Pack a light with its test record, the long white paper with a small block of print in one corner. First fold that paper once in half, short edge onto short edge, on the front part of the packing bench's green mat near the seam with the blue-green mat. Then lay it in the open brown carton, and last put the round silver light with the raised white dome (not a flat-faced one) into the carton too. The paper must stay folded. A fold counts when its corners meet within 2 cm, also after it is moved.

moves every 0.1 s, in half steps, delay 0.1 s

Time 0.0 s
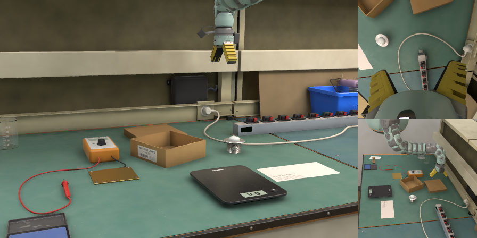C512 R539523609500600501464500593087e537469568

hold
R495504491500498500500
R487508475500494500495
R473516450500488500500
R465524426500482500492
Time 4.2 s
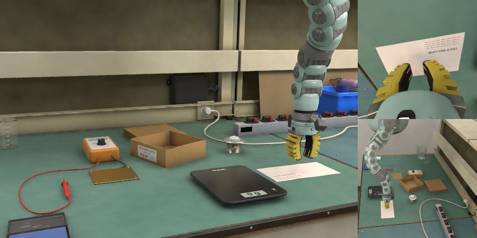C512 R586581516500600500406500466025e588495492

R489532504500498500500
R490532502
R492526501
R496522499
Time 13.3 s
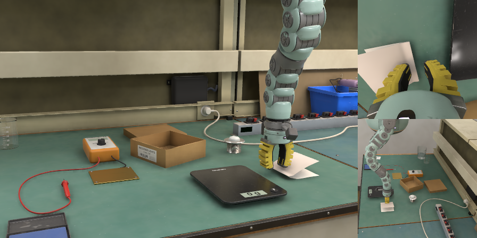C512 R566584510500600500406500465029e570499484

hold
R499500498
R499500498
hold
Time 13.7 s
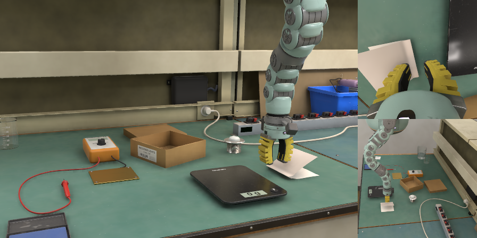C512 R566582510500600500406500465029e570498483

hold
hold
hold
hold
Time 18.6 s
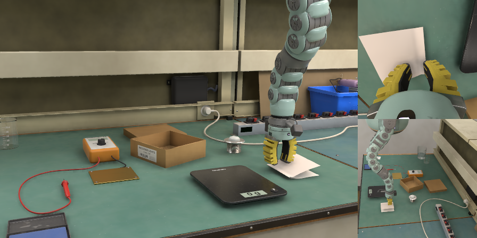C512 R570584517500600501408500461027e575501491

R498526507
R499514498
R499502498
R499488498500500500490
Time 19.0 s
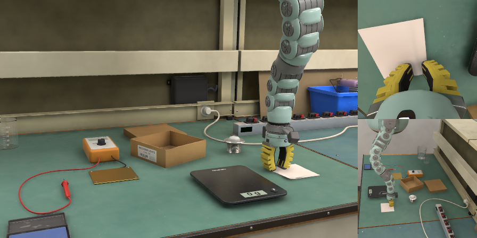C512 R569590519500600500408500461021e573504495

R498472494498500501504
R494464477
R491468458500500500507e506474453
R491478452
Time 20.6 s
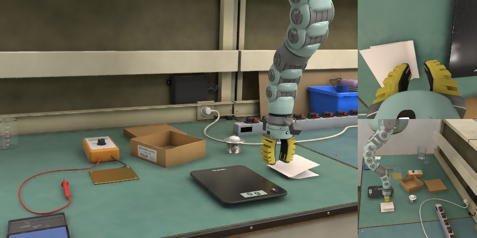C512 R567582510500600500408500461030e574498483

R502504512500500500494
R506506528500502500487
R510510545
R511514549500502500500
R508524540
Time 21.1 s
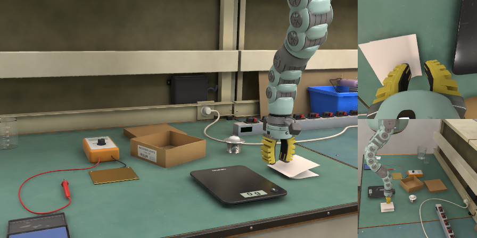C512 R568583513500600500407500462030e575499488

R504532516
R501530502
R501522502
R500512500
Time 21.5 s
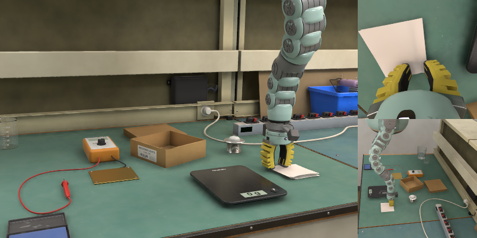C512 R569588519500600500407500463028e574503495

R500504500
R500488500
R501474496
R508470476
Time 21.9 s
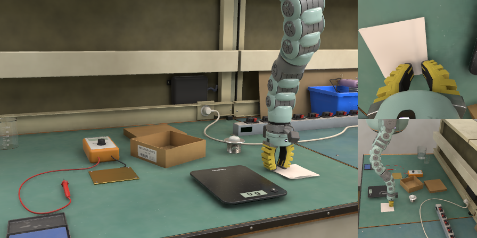C512 R569589520500600500407500462018e574503495

R517476453
R525486440
R526498437
R521514452
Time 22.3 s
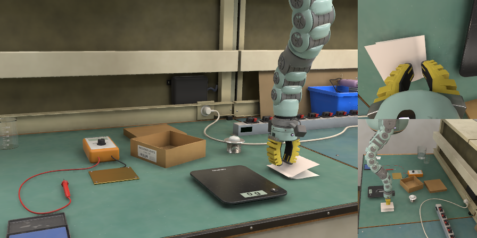C512 R572584513500600500407500462018e577499487

R512526468
R504530488
R502526495
R499516504
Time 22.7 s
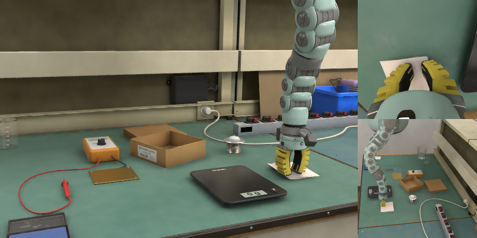C512 R575589504500600500407500463018e578500485

R500502500500502500503
R499488498
R496472501500500500507
R481464511
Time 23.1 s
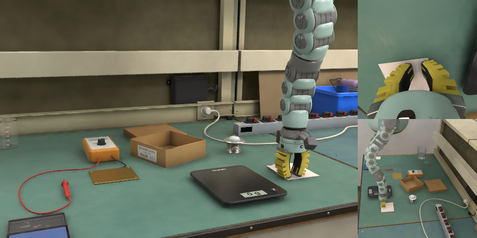C512 R575589504500600500407500463018e578500485

R461468527500500500500
R458478526e475498502
R468486522
R482494515
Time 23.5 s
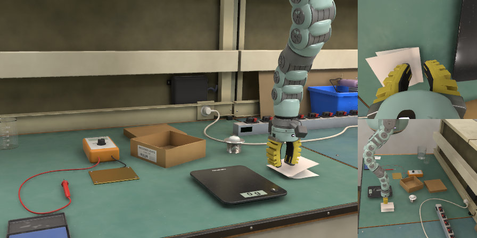C512 R570583508500600500407500463027e575498483

hold
hold
hold
hold
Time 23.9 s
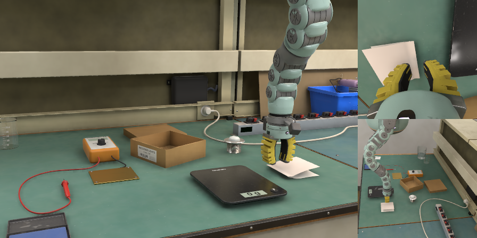C512 R567582510500600500407500463027e573498484

R515506505500502500494
R529516511500502500491
R531528514500502500500
R521536512
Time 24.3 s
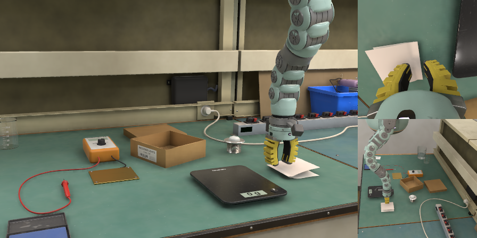C512 R570584511500600500407500464027e575499486

R509534507500502500500
R504526501
R501514502
R500510500502500499497
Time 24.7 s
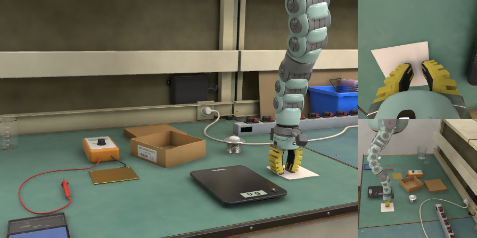C512 R573590512500600500406499465020e576502491

hold
hold
R498494501499500498510
R496480499499500498506
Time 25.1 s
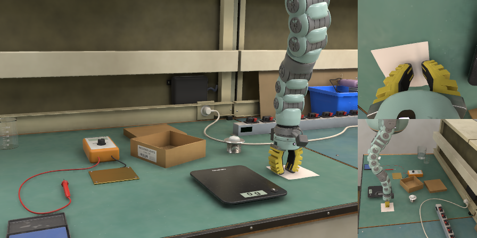C512 R573590512500600500406500465020e576502491

R488468496
R478462493501500502508
R472470487
R473482491500500500500
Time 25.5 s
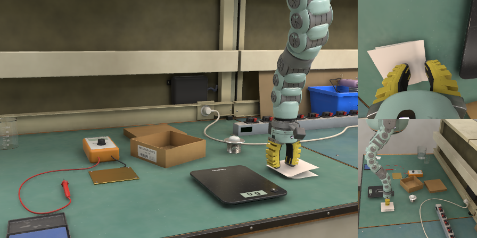C512 R571584511500600500406500465033e575499486

hold
R495498498
hold
hold
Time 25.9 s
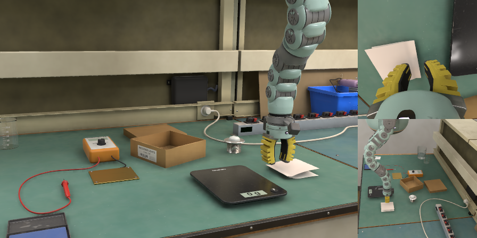C512 R567582510500600500406500465029e572498484

hold
hold
R504504516500500500494
R508508533500500500487
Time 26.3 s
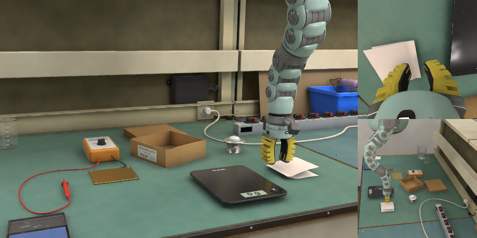C512 R567582510500600500406500465029e572498483

R513512553500498500500
R514516557
R510526545
R506534521
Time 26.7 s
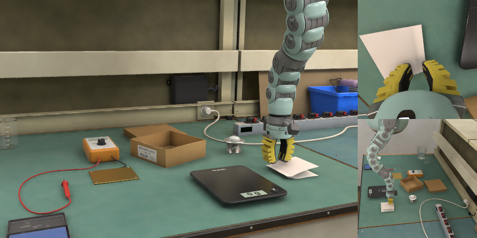C512 R569584519500600500407500464019e574501492

R501532508
R502524499
R500512500
R499508498
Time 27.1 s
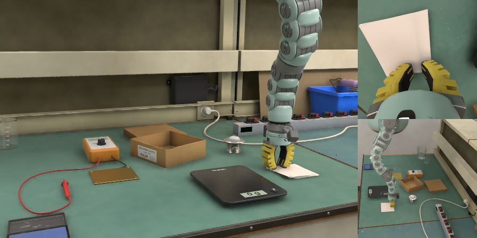C512 R570590522500600500407500464019e573504498

R499494498
R501480496
R508472482
R515472465e526476461
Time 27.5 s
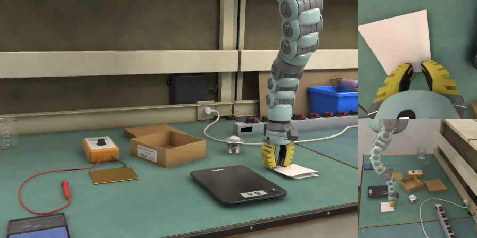C512 R570588522500600500407500464018e574503496

R522484443
R524494438
R524500438
R522504443
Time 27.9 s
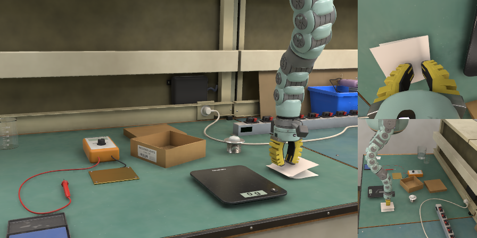C512 R574585512500600500407500464018e578499488

R514518463
R508532482
R502532495
R500522500
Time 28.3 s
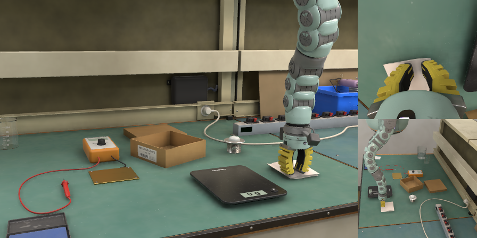C512 R578588504500600500407500464018e580499485

hold
hold
R499496498
R496482499500500500504
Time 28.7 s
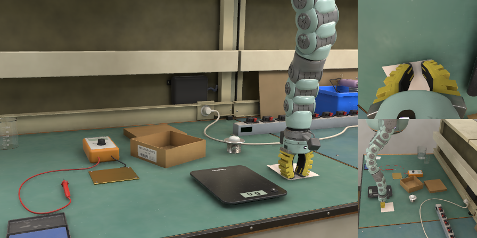C512 R578590504500600500407500464018e580500486

R488470507
R475466513500500500508
R459472523
R454482525
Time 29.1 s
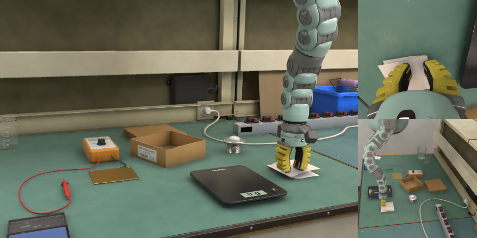C512 R575585505500600500407500464029e579498483

R460490525
R471494519
R486496509
hold
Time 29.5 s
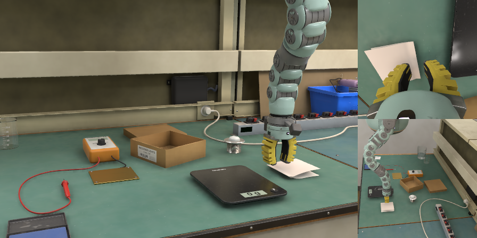C512 R567582510500600501407500464028e572498483

hold
hold
hold
hold
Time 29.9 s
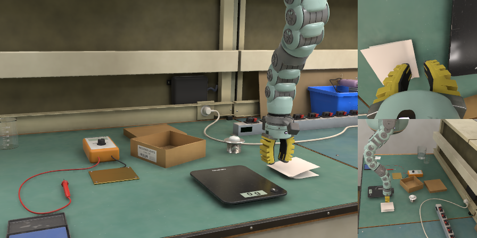C512 R567582510500600500407500464028e571498483

R510504509500500500495
R520510520500500500488
R530518530500498500500
R530524532
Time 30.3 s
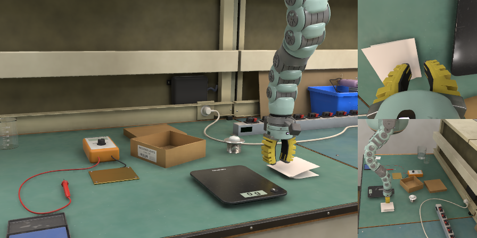C512 R569583512500600500407500464028e573499485

R521530524500498500500
R510532509
R501528502
R498520501
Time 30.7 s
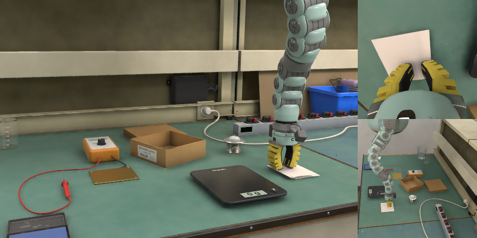C512 R573589516500600500407500463018e576503493

R497514499
R499510498
R499496498
R501480496
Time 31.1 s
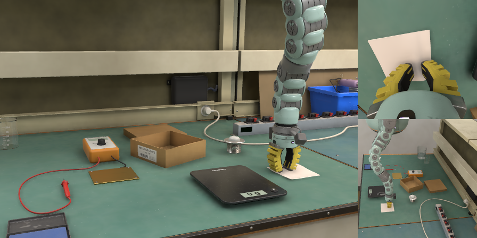C512 R573590517500600500407500463018e575503493

R509472478
R517478460
R518504462
R513526476
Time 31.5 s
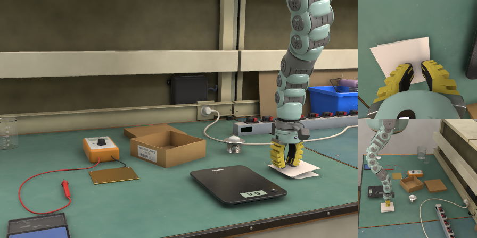C512 R575586512500600500407500463018e578500488

R504532492
R501524496
R500500500
hold
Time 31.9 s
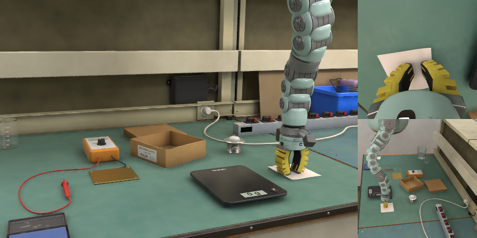C512 R576590509500600500407500463018e578501489

hold
hold
hold
R500498500500500500508
R498486501
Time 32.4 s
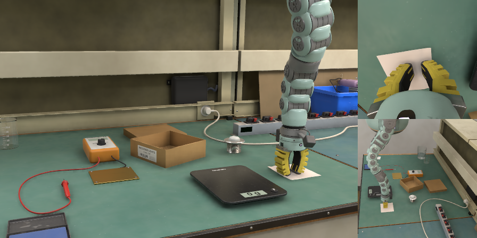C512 R576590509500600500407500463018e578501489

R494472500
R478468499
R460472502500500500510
R455480504
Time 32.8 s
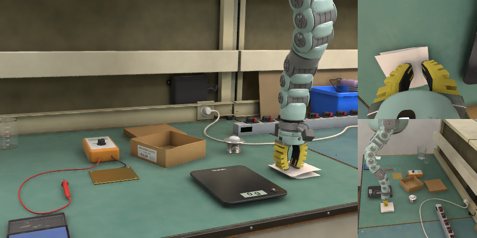C512 R575585509500600500407500463024e577499486

R465488502
R480494503
R494498500
hold
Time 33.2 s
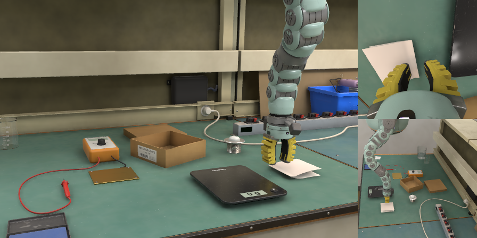C512 R567582510500600500407500463030e571498483

hold
hold
hold
hold
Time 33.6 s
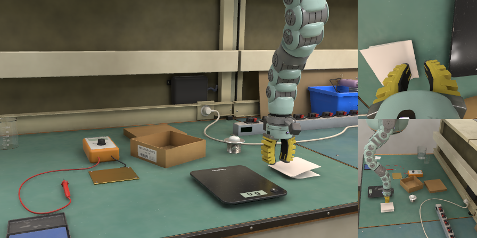C512 R567582510500600500407500463030e571498483

hold
R512502487500500500495
R527504473500500500490
R541506462
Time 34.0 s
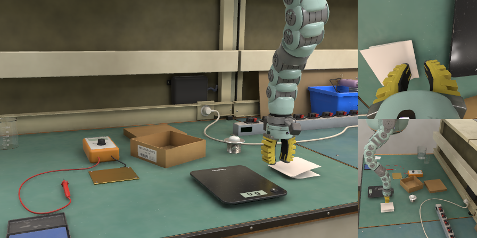C512 R568582509500600500407500463030e572498483

R543510465502498499489
R529522475
R514534486
R504534499
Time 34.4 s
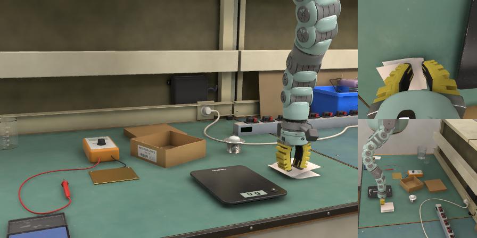C512 R575584502500600500407500462021e578497480

R502526499
R500514500
hold
hold
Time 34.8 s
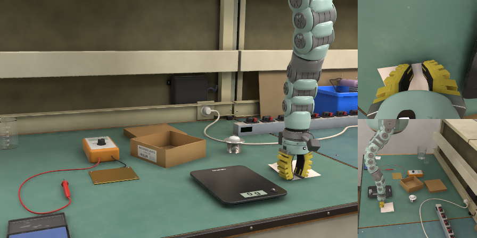C512 R576590501500600500407500462020e577500483

hold
hold
R500504500500500500494
hold
hold
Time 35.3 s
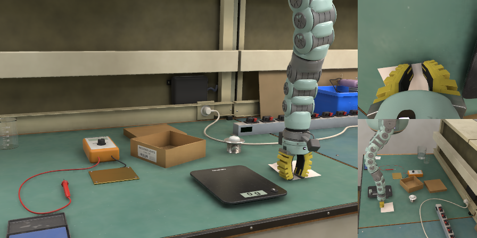C512 R576590501500600500407500462020e577500483

hold
hold
hold
hold
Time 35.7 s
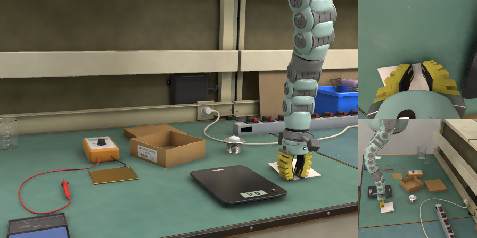C512 R576590501500600501407500462018e577500483

hold
R500504500500500500494
hold
hold
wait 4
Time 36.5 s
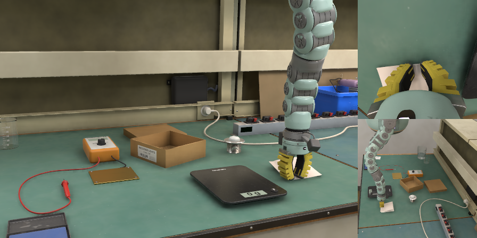C512 R576590501500600500407500462015e578500483

hold
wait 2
R498490501
R497478503500500500507
R491470510
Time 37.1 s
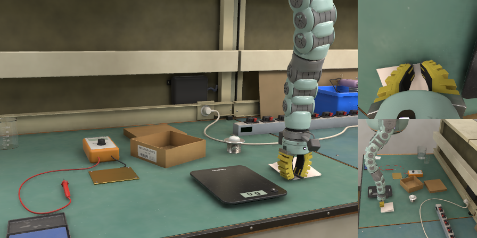C512 R576589501500600501407500462014e578500483

R483470517500500500512
R472476527
R465486534
R468492535
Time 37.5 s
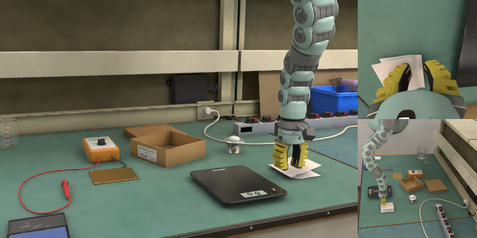C512 R574584504500600500407500462028e576497481

R477494523
R490496512
hold
hold
